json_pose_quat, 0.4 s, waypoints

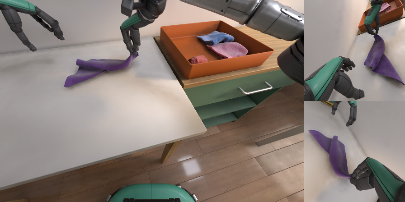R 663 74 859, 3 4 -100, 60 80 5, 0, tips 15 40 124, 16 57 125, 4 52 126, -13 48 122, -27 50 109. L 627 356 915, 2 -2 -100, -80 60 -3, 75, tips 15 -1 125, 21 -91 125, 4 -91 125, -12 -92 121, -27 -89 109. Base. Head 0 32. Camera 245 0 1088, 59 0 -80, 0 -100 0
{"right": {"position": [0.663, 0.074, 0.859], "rotation": [0.008, 0.315, 0.949, 0.021], "gripper": 0.000, "thumb": [0.015, 0.040, 0.124], "index": [0.016, 0.057, 0.125], "middle": [0.004, 0.052, 0.126], "ring": [-0.013, 0.048, 0.122], "little": [-0.027, 0.050, 0.109]}, "left": {"position": [0.627, 0.356, 0.915], "rotation": [0.004, -0.447, 0.894, -0.015], "gripper": 0.075, "thumb": [0.015, -0.001, 0.125], "index": [0.021, -0.091, 0.125], "middle": [0.004, -0.091, 0.125], "ring": [-0.012, -0.092, 0.121], "little": [-0.027, -0.089, 0.109]}, "base": [0.000, 0.000, 0.000], "head": [-0.001, 0.559]}

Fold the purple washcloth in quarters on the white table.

{"right": {"position": [0.664, 0.075, 0.860], "thumb": [0.019, 0.074, 0.106], "index": [0.020, 0.037, 0.117], "middle": [0.005, 0.041, 0.120]}, "left": {"position": [0.629, 0.362, 0.901], "rotation": [0.034, -0.390, 0.916, -0.088], "gripper": 0.045, "thumb": [0.015, -0.017, 0.125], "index": [0.021, -0.077, 0.125], "middle": [0.004, -0.078, 0.125], "ring": [-0.012, -0.078, 0.121], "little": [-0.028, -0.079, 0.109]}, "head": [0.007, 0.558]}
